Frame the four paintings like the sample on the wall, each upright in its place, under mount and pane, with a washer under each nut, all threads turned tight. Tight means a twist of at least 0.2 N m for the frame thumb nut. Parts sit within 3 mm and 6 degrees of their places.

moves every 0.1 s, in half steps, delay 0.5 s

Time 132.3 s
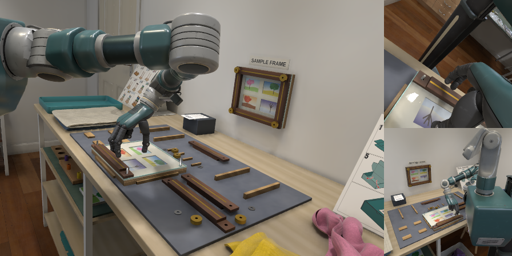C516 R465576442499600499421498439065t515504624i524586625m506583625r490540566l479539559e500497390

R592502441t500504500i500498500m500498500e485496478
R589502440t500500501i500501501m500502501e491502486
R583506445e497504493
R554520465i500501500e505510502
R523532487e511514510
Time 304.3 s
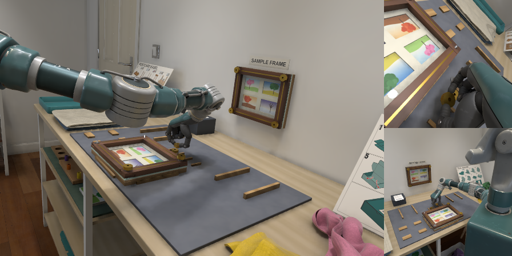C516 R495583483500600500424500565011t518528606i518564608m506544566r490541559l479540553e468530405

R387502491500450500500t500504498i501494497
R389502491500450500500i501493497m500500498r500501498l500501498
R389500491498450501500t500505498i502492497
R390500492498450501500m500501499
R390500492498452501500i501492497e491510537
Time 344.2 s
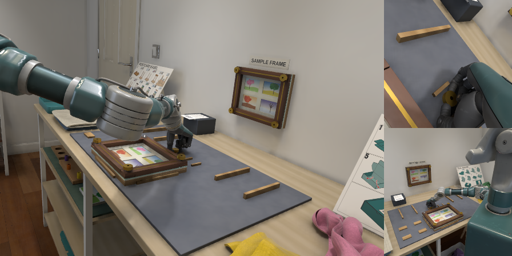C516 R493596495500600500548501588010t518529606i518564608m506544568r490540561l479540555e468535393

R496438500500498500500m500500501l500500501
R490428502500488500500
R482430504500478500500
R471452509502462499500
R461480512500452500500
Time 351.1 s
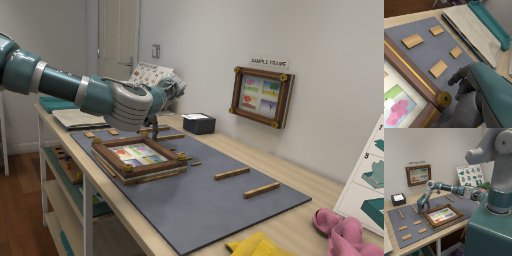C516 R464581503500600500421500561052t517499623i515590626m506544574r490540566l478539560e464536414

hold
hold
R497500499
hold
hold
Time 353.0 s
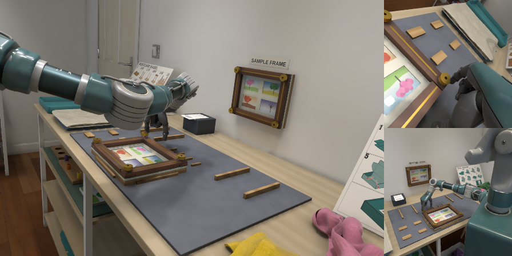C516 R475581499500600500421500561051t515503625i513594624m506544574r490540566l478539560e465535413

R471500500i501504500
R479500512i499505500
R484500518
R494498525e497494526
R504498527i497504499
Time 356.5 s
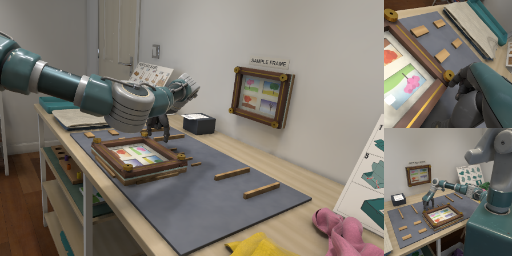C516 R475581495500600500422500562046t515503625i512585625m506544574r490540566l478539560e466535409

R496498524i499504499
R504498527
R515498526i498503500
R523498520i497500500
R526498508i497497500
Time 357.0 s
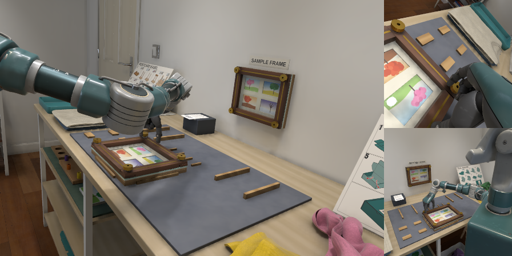C516 R468581494500600500421500561047t515503625i517587626m506544574r490540566l478539560e467535405

R522498496i498496501
R517498485i499495501
R509498478i500495501
R501500473i501493501
R490500469i503493501
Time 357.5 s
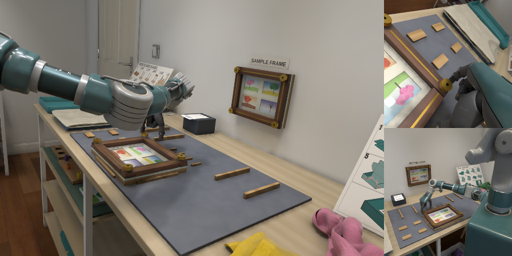C516 R471581500500600499421500561051t515503625i515595625m506544574r490540566l478539560e465535412

R479500470i504494501
R467500472i504497500
R465498488i503503500
R470502501i502505500
R479502512i500505500
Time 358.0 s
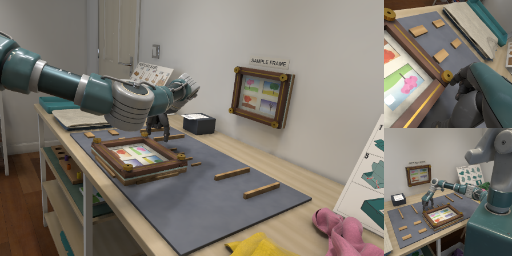C516 R476581497501600500422500562050t515503625i512592625m506544574r490540566l478539560e466534410

R485500520i499504500
R496496524
R504496527i498503499
R515498526i497502499
R523498520
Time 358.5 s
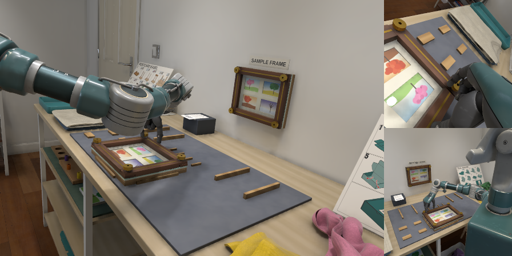C516 R469581493500600500421500561048t515503625i516587626m506544574r490540566l478539560e467535404

R526498508i497497500
R522498496i499496500
R517498485
R509498478i501496501
R501500473
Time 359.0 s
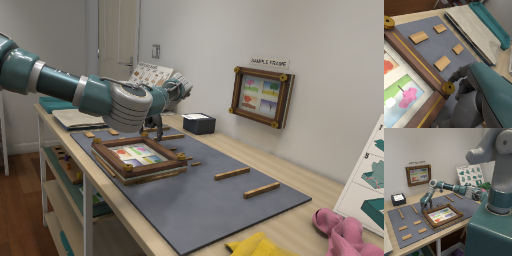C516 R470581499500600500420500560051t515503625i515594625m506544574r490540566l478539560e465536411

R490500469i503495501
R479500470i504495501e508494470
R467500472e505498473
R465498488i503503500e502500486
R470502501i502505500
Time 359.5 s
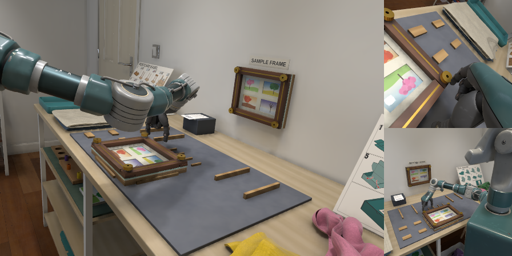C516 R475581498500600500421500561050t515503625i512592625m506544574r490540566l478539560e465535412

R477500513i500505500
R484500518i499505500
hold
R496498506i498504499
R498498501
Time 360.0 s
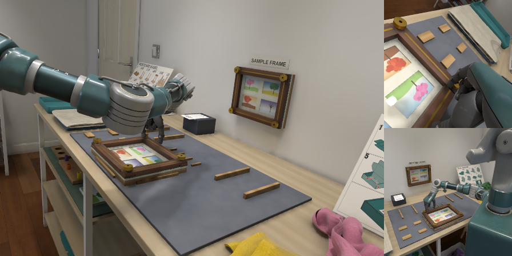C516 R470581492500600500421501561047t515503625i516586626m506544574r490540566l478539560e467535404

hold
Ri498501499
R500498500
R502498504i498500500
R503498507i498499500
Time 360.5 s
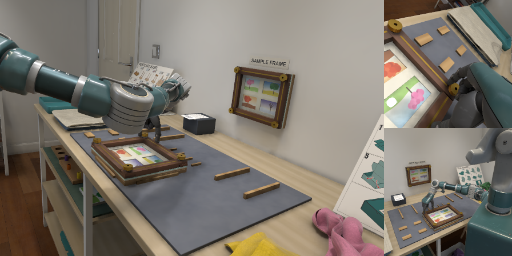C516 R468581495500600499420500561049t515503625i516591626m506544574r490540566l478539560e466535407

R505498511i498497501
R505498511
R504498509i499495501
R508498507i499494500
R510498506i499493500
R512498506i499492500
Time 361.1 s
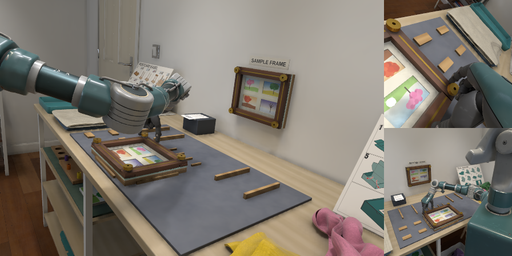C516 R468581496500600500420500561051t515503625i515594625m506544574r490540566l478539560e466535408

R512498503
R513498498i500492501
R512498497i501492501
R511498495i501491501
R512498492i502491501
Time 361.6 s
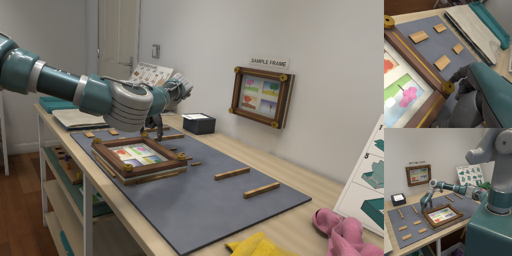C516 R470581499500600500420500561051t515503625i514594625m506544574r490540566l478539560e465535411

R508498489i502491501
R504498485i503492501
R501500484
R499500483i503497501
R495500485i503500500
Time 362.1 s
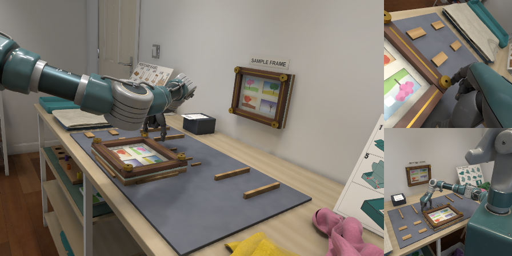C516 R473581500500600500421500561050t515503625i513592625m506544574r490540566l478539560e465535413

R492500484i503502500
R490500485i503504500
R489500485i502506500
R486500489i502508500
R485500492i501509500
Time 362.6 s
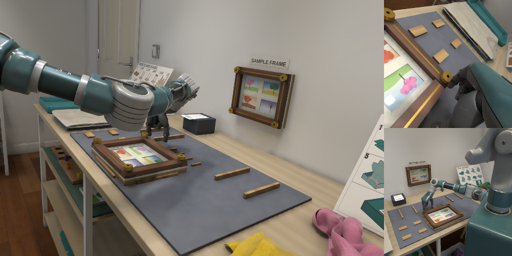C516 R475581497500600500421500562045t515503625i514583626m506544574r490540566l478539560e466535411

R483500492i500510499
R483500492i500510499
R480500496i499511499
R482498500i499512499
R482498504i499512498
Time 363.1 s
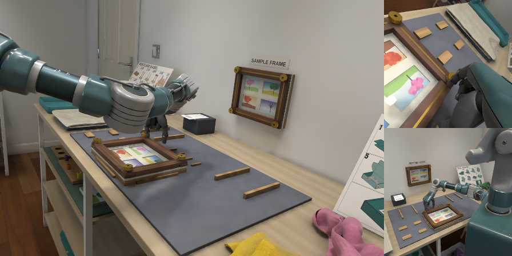C516 R474581494500600500421500561046t515503625i517583626m506544574r490540566l478539560e466535407

R486498507i498511498
R487498510
R490498511i497505499
R492496511i497501499
R495498509i498498500
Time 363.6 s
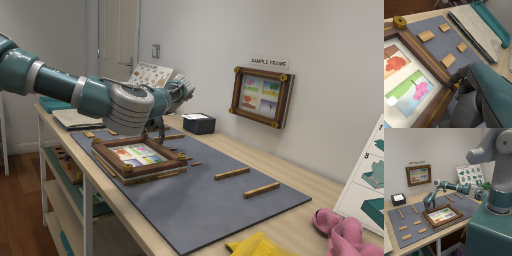C516 R471581493500600499421501561048t515503625i517588626m506544574r490540566l478539560e467535405

R498498510i499496500
R501498511i500495501
R501498511i500494501
R504498509i500494501
R507500506i500493501
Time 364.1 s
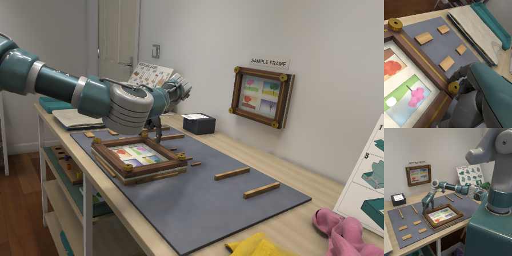C516 R468581495500600500421500561053t515503625i514598624m506544574r490540566l478539560e466536407

R509500505i500493501
R509498505i500492501
R511498504i500491501
R512498501i500490501
R513500498i500490501
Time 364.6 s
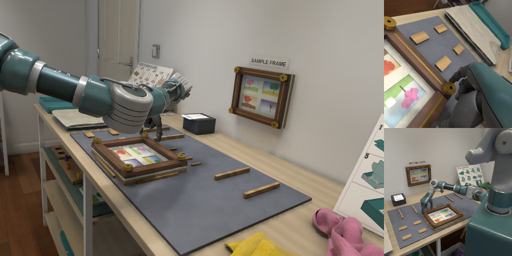C516 R469581498500600500421500561051t515503625i514595625m506544574r490540566l478539560e466536410

R511498495i501489501
R511498490
R507498488i502490501
R504500485i503492501
R501500484
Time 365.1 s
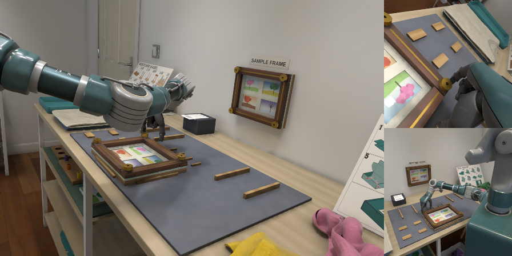C516 R471581500500600500421500561051t515503625i514594625m506544574r490540566l478539560e465535412

R498500487i503498500
Ri502501500
Ri502503500
Ri501505500
Ri501507500
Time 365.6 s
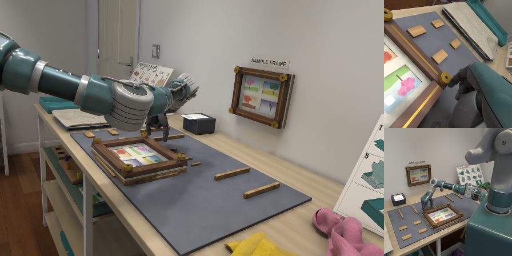C516 R475581499500600500421500562046t515503625i514585626m506544574r490540566l478539560e465535412

R497500495i501508500
R506500493i501509499
R509492491i501509499
R510480493i501507499
R507468497
R503462496i499499500
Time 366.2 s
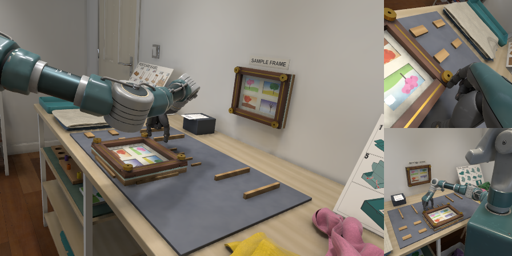C516 R475581497500600500421500562045t515503625i516583626m506544574r490540566l478539560e466535411

R499468498i498497501e504482503
hold
hold
Ri500499500
hold
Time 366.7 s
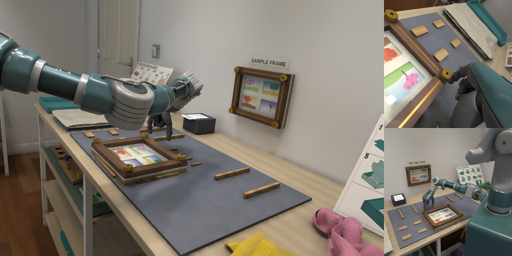C516 R478578496500600500421500561051t515503625i517594625m506544574r490540566l478539560e466534411

Ri501501500m500500501
Rt500496500i503505500m499501513
Rt500491500i506511500m498515536
Rt500487499i506513499m499546547
Rt500489498i506509498m501558534
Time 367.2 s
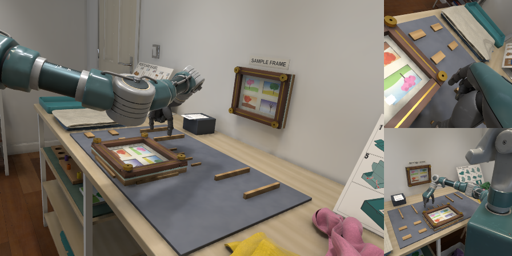C516 R478574496500600500421500561049t515503625i515590626m506544574r490540566l478539560e466531411

Rm502542513
Rm501522501
hold
hold
hold
Rm500501500
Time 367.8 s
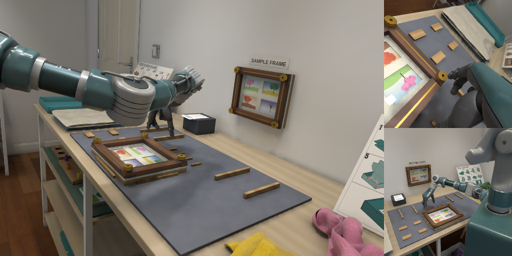C516 R478574496500600500421500561088t515490624i522603625m505584624r490540566l478539560e466531411

R496498500t500508502i500501500m500498500
R483498506t500514502i500495500m500492500
R469500515t500516501i500491500m500488500
R448502527t500512500i500490499m500488500
R435502535t500510500i500491499m500488500
R439500531t500512500i500490500m500488500
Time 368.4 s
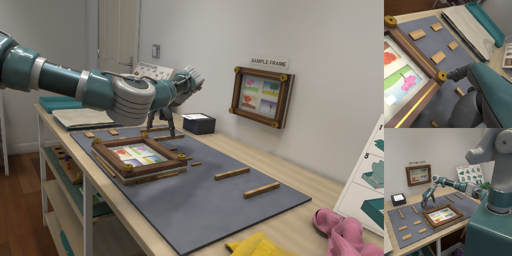C516 R478574496500600500421500561096t515488623i523602626m506606625r490540566l478539560e466531411

R455500521t500514500i500487500m500488500
R476500509t500511500i500488500m500488500
Rt500502500i500490500m500490500
Rt500502500i500495500m500495500
R497498499i500499500
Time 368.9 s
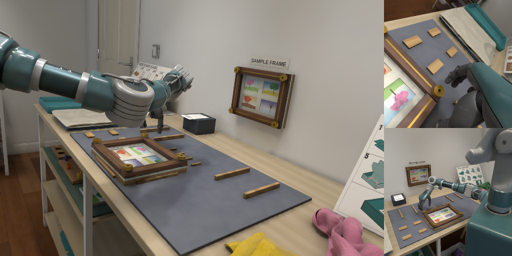C516 R468575502500600500421500561065t515508625i523588625m506589625r490540566l478539560e465533413

Rt501516497i500494499m500494498r500500498l501501498
Rt500501500i500499500m500499500r500499500l501500500
R497500499t500498500r500500501
R496512497r500500501l500500501
R496526495
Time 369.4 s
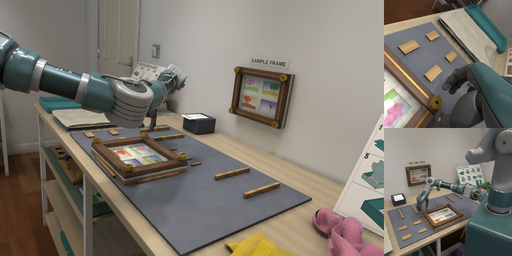C516 R464575504500600500421500561039t515519625i523573625m506574625r490540566l478539560e465534415

R497532493
R498528496
R497516499
R496506500
hold
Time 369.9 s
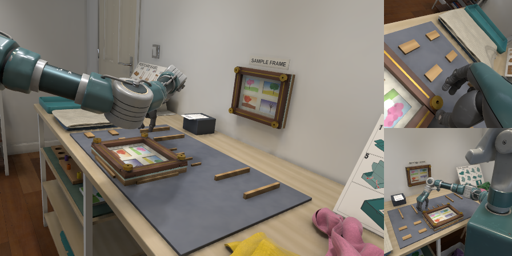C516 R464577504500600500421500561035t515522624i523572625m506573625r490540566l479539560e465534415

hold
R499498498t500502500i500498500m500498500
Rt500508500i500492500m500492500
Rt500511500i500489500m500488500
Rt501510498i500496499m500496498r500500499l500500499
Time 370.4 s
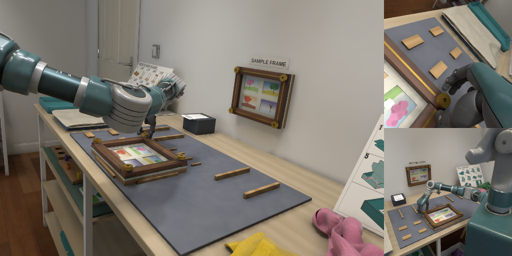C516 R463582504500600500421500561036t515522624i523572625m506573625r490540566l479539560e464537414

Rt502523492i499489496m500490495r500500497l500500498
Rt505537482i497482492m499485492l501500497
Rt505539479i497478491m499484492r500500497
Rt505537482i497478492m500485494r500500497l501501497
Rr500500497
Rt506538480i497477491m500485493r500500497l500500498
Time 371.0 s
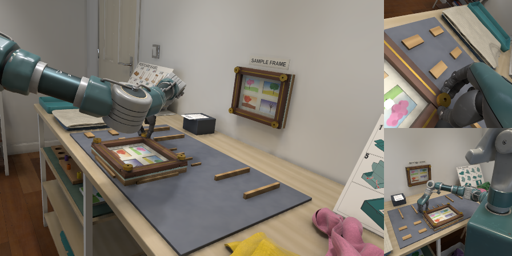C516 R464582503500600500421500561019t515529624i524565626m506563625r490540566l479539559e464537414

Rt506537481i497479492m499486493r500500497l500500498
R495498498500502500500t505533484i497482493m499489494l500500498
R495498498500514500500t505530487i496483494m500490496r500501497l500501498
R495498498500526500500t505528488i496484494m500491496e508496474
R495498498500534500500l500501499
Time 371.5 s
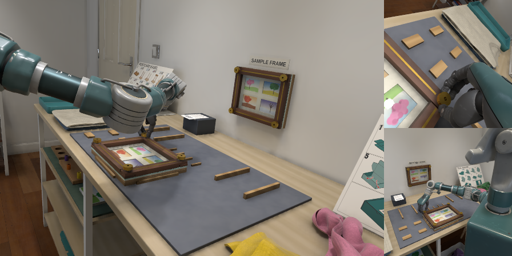C516 R464582503500600500421500561015t514533623i524564625m506560623r490540561l479540555e464537414

R495498498501536502500t506521492i498488496m500493497r500501499l500501499
R495498498501538502500t506518494i498490497m500494498
R495498498500538500500t507521492i498488496m499493497r500501499
R494498496500538500500t507525490i497486495m499491496r499501499
R495498498500536500500t507531487i497483494m499488495r499502499
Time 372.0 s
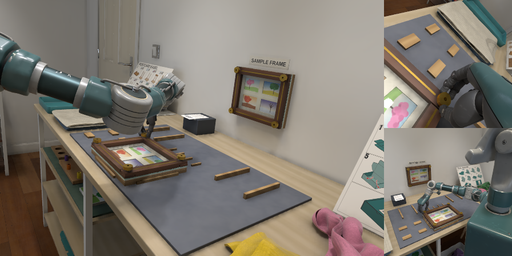C516 R464582503500600500427500568015t513532623i524564625m506561624r490541557l479541552e465537411

R495498498500524500500t507533485i497481493m500487494
Rt508534484
Rt508533484
hold
Rt507532485
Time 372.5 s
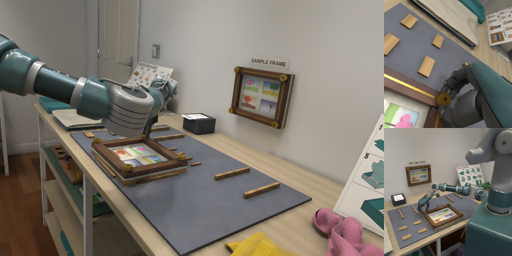C516 R464582503500600500453500588015t514532623i524564625m505561623r490542556l478542551e467536403

hold
R493498499500502500500t507530486i498482493m500489494
R493498499500514500500t507530487m500489495
R493498499500526500500t507529487i497483494
R493498499500536500500
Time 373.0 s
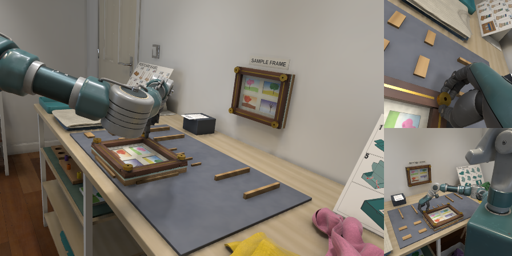C516 R464582503500600500462500593015t514533623i523564625m506561623r490543556l478542551e467535401

R493498499500538500500t507528488i497484494m499489495
R493498499500538500500
R493498499500538500500
R493498499500540500500e501496497
R494498501500540500500
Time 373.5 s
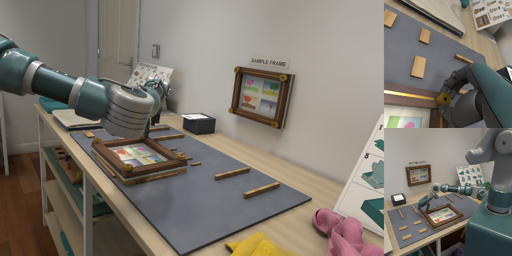C516 R464582503500600500474500597015t514532623i523564625m506561623r490543556l478542551e467535399

R494498501500540500500
R492498502500538500500
R492498502500538500500
R494498501500540500500
R494498501500540500500
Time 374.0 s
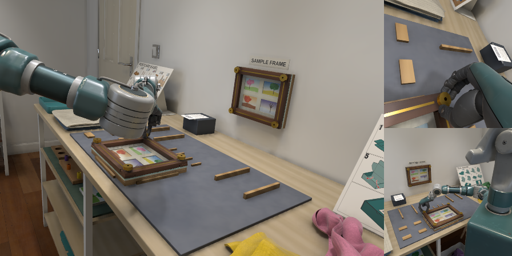C516 R463582503500600500508500600015t514532623i523564625m505561623r490543556l478542551e468534397

R494498501500538500500
R495498503500524500500
R495498503500510500500
hold
hold
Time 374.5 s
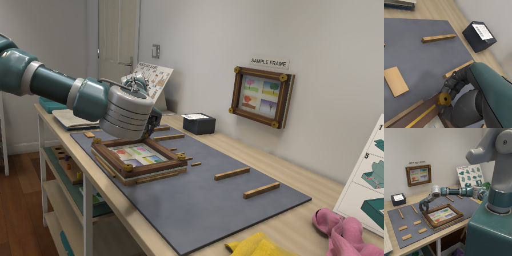C516 R463582503500600500541499591015t514532623i523564625m505561623r490543556l478542551e467536398

R495498503500516500500
R495498503500530500500
R493498503500538500500e494508525
R495498503500538500500e493506528
R495498503500538500500t508529488i498483494
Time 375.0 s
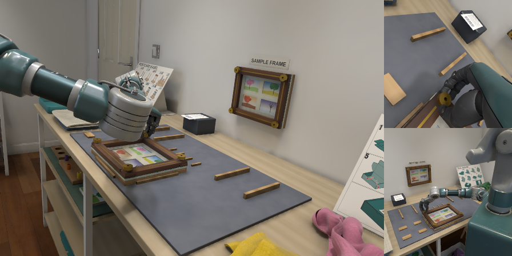C516 R463582503500600500554499584015t514532623i523564625m505561623r490543556l478542551e466537401

R495498503500540500500
R495498503500540500500
R495498503500540500500
R495498503498538501500
R495500503498538501500
